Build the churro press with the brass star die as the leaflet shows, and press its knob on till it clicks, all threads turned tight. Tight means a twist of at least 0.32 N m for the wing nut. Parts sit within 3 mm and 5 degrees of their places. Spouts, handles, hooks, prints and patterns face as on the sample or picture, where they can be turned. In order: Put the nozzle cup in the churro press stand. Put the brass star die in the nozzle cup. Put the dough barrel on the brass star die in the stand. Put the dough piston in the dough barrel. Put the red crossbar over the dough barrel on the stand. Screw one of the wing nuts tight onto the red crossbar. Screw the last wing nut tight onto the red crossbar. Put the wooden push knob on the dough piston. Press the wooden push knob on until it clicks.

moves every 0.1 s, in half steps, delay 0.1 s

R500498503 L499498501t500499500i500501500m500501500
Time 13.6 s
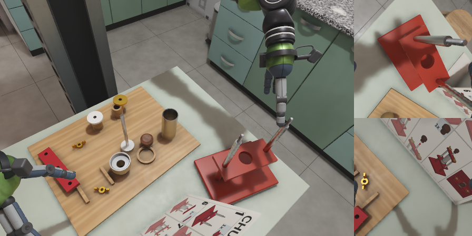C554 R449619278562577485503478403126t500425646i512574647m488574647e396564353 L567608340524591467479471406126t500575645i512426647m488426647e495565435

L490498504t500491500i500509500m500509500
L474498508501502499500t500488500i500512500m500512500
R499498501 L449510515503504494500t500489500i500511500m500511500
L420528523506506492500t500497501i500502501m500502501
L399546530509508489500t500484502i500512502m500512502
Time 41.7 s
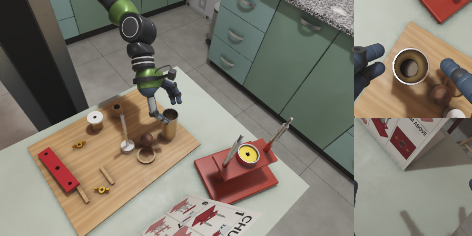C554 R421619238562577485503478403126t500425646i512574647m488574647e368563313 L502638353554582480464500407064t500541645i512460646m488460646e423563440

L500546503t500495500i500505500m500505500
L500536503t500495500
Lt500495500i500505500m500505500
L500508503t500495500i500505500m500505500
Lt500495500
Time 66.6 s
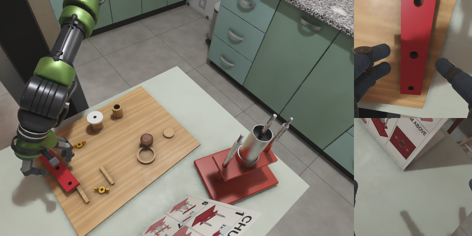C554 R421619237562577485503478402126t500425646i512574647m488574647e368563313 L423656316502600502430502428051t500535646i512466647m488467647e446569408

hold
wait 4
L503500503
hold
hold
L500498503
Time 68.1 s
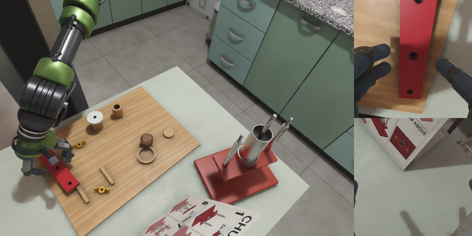C554 R421619237562577485503478402126t500425646i512574647m488574647e368563313 L422659317506600498431503428051t500535646i512466647m488467647e446569409

L497536503t500495500i500506500m500506500
L500528500t500495500
L501516501t500495500i500506500m500506500
Lt500495500i500506500m500506500
L500500503t500495500i500506500m500506500
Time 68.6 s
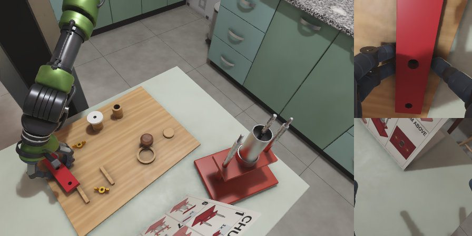C554 R421619237562577485503478402126t500425646i512574647m488574647e368563313 L422665317507600497432502427037t500528646i512474647m488474647e445569407

Lt500499500i500503500m500501500
Lt500495498i500504498m500504498
Lt500489496i500507497m500508497
Lt500485495i500510496m500511496
L501496501t500487496i500510497
L501482501m500511497
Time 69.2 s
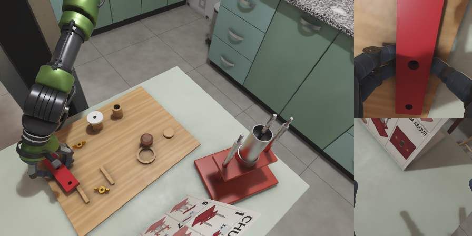C554 R421619237562577485503478402126t500425646i512574647m488574647e368563313 L422665317507600497432502427033t500526645i512476646m488476646e445569407

L506464503
L524446505500496500500
L551436507500490500500
L579430511500482500500
L597426513501476501500
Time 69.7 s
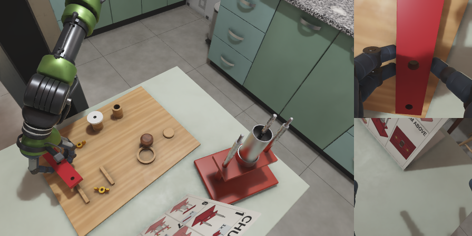C554 R421619237562577485503478402126t500425646i512574647m488574647e368563313 L429654318507600497435502424033t500526645i512476646m488476646e446570414

L607426512501470501500
L610426512501468501500
L613428512501466501500
L613428512501466501500
L614430513501466501500
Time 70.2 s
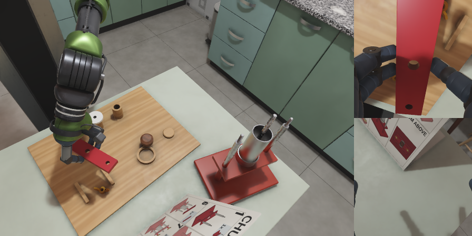C554 R421619238562577485503478402126t500425646i512574647m488574647e368563313 L453638320505600499455502411033t500526645i512476646m488476646e446569421

L614430513501466499500
L614430513501466499500
L616430512500466500500
L616430512501466501500
L616432512501466501500
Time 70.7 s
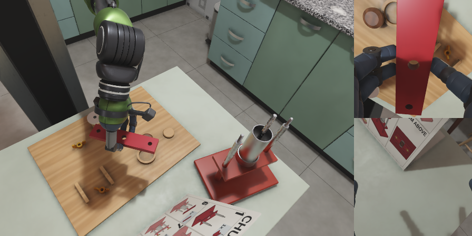C554 R421619238562577485503478402126t500425646i512574647m488574647e368563313 L478624323503600501479502402033t500526645i512476646m488476646e445569418

L616432512501466501500
L616432512501466501500
L614432513501466501500
L614432513501466501500
L614432513500466500500
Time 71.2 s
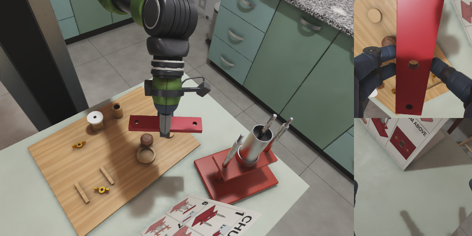C554 R421619238562577485503478402126t500425646i512574647m488574647e368563313 L504609325501600502505502400033t500526645i512476646m488476646e451569409

L614432513500466500500
L614432513500468500500
L614432513501468501500
L613434515501472501500
L606438513500476500500
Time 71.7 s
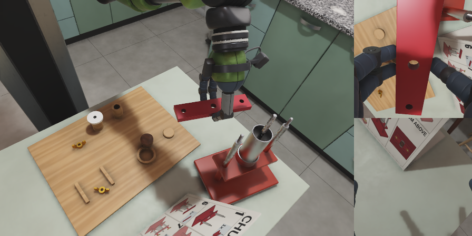C554 R421619238562577485503478402126t500425646i512574647m488574647e368563313 L529595327499600503529503404033t500526645i512476646m488476646e464566399

L586450510500482500500
L562462508
L534478507500496500500
L513488505
hold
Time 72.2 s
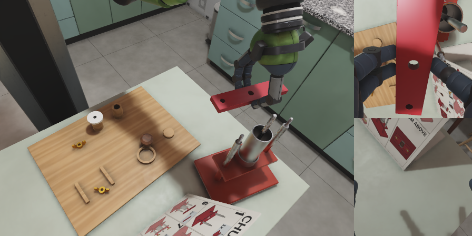C554 R421619238562577485503478403126t500425646i512574647m488574647e368564313 L542588329498600502537503407033t500526645i512476646m488476646e473563394

hold
hold
hold
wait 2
L496498501
hold
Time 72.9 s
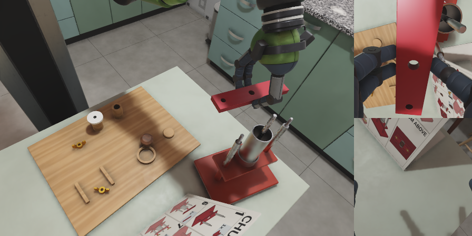C554 R421619238562577485503478403126t500425646i512574647m488574647e368563313 L542587329498600502537503407033t500526645i512476646m488476646e473563394

hold
hold
L516498491
L535498481
L555498468
L562500464
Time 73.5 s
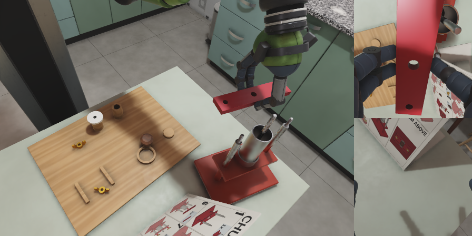C554 R421619238562577485503478403126t500425646i512574647m488574647e368563313 L545588326498600502537503407033t500526645i512476646m488476646e477561391

L558504465499498499500
L545508474
L523512487
L509514497
L500518503
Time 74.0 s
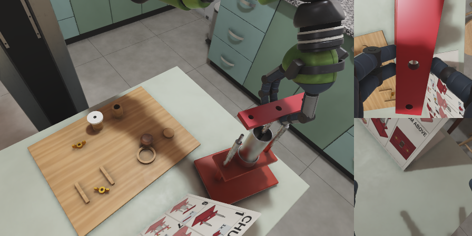C554 R422619237562577485503478403126t500425646i512574647m488574647e368564313 L556590320498600502538503407033t500526645i512476646m488476646e484557386

L497522503
L500532500
L501542499
L500542500
L499536501
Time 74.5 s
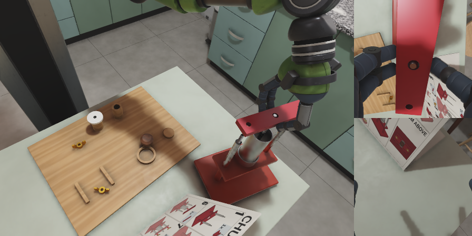C554 R421619238562577485503478403126t500425646i512574647m488574647e368564313 L556597320498600502538502407033t500526645i512476646m488476646e483558387

L499524501
L499520501
L499526501
L499536501
L499536501
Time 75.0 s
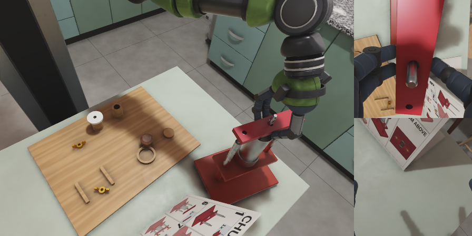C554 R421619238562577485503478403126t500425646i512574647m488574647e368564313 L556604320499600502538502407033t500526645i512476646m488476646e482558388

L499526501
L499514501
hold
hold
hold
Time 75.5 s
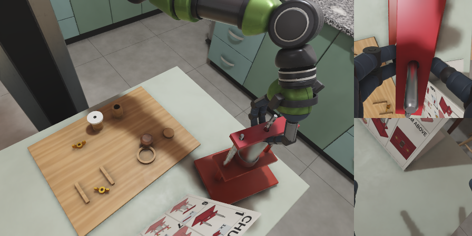C554 R421619238562577485503478403126t500425646i512574647m488574647e368563313 L556608319499600502538502407033t500526645i512476646m488476646e482558388

hold
L497502503t500494499i500505499m500505499
L497500503t500501500i500501500m500501500
L497498503t500502500i500499500m500499500
L497494503t500502500i500497500m500497500
L497480503t500503500i500496500m500496500
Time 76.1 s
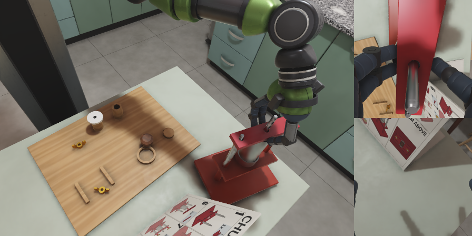C554 R421619238562577485503478403126t500425646i512574647m488574647e368563313 L556608319499600502538503407037t500529645i512475646m488475646e482558388

L497458503500502500500t500501500i500503500m500500501
L493428504500512500500t500495499m500505499
L484406504500522500500t500489498i500508498m500509498
L466402507500534500500t500496500i500502500m500504499
L449416510499540501500t500500501i500499501m500499501
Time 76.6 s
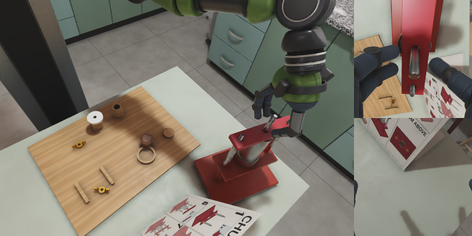C554 R421619238562577485503478403126t500425646i512574647m488574647e368564313 L554595320499600502530502405028t500523644i512479646m488479645e482558387

L432442512499544501500t500499500i500503500m500502500
L423464512499546501500t500499501i500500501m500499501
L416484513500546503500t500496499i500503499m500503499
L416498513500548503500t500500501i500499501m500499501
L418510515500546503500i500499500
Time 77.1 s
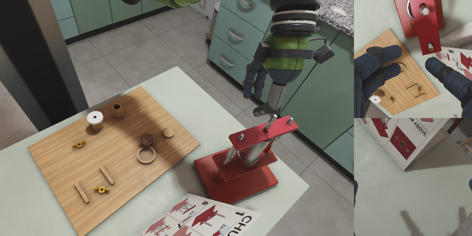C554 R421619238562577485503478403126t500425646i512574647m488574647e368563313 L539585322499600501497501400026t500522645i512479646m488479646e477561390

L419518513500546503500
L419524513500546503500
L420528515499546501500
L423530515499546501500
L423532515500546500500
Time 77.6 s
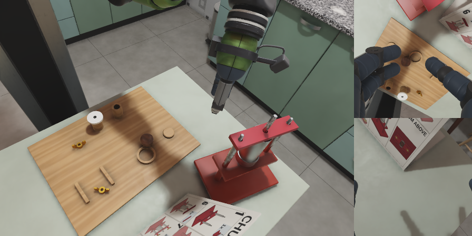C554 R421619238562577485503478402126t500425646i512574647m488574647e368563313 L521590325499600501462501407028t500523646i512478647m488478647e468565395

L425534513501546501500
L425536513499546501500
L426538512499546501500
L426540512499546501500
L429542512500546503500
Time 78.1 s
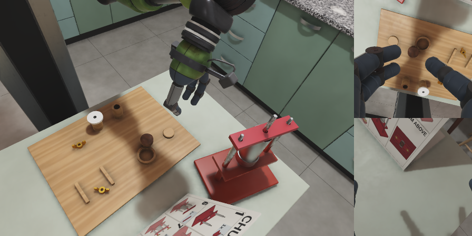C554 R421619238562577485503478402126t500425646i512574647m488574647e368563313 L505598327500600501432501426028t500523646i512478647m488478647e460567400

L429542512500546503500
L429544512499546501500
L429544512500546500500
L429546512500546500500
L430546513500546500500
